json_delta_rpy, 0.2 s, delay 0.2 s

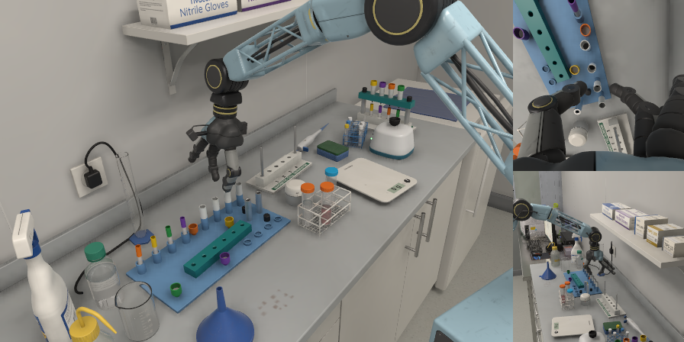R 785 316 1023, 1 16 -99, 100 1 1, 40, tips 0 -33 176, 30 123 158, 0 31 178, -30 125 157. Base. Camera -106 710 1592, 76 -43 -50, -52 -85 -5

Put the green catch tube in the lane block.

{"arm": {"position": {"x": -18.4, "y": 50.7, "z": 6.4}, "rotation": {"roll": 0.5, "pitch": -0.3, "yaw": -3.7}}}
